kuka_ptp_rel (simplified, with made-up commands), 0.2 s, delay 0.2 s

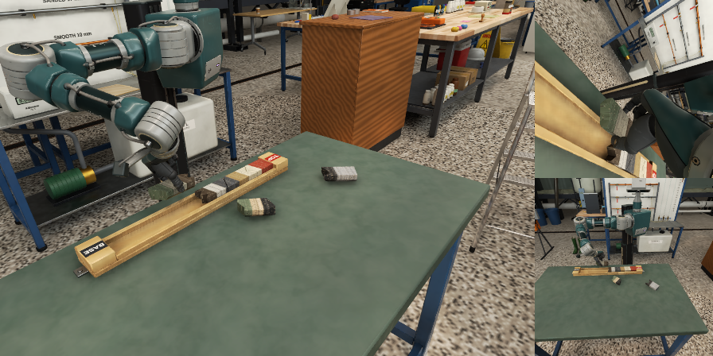R joints 88 119 -103 112 117 -104 -165, 153 -427 83, 19 33 -93, -87 49 0, 30, tips 15 16 124, 16 75 125, 6 45 62, -10 42 56, -22 42 51. Torso joints 700. Base. Camera 558 -1086 504, -22 84 -49, 97 24 -3

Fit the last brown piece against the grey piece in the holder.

PTP_REL {A1 -0.30, A2 -2.16, A3 -2.08, A4 -1.80, A5 -0.14, A6 2.31, A7 -0.94}
GRIP(14.6)
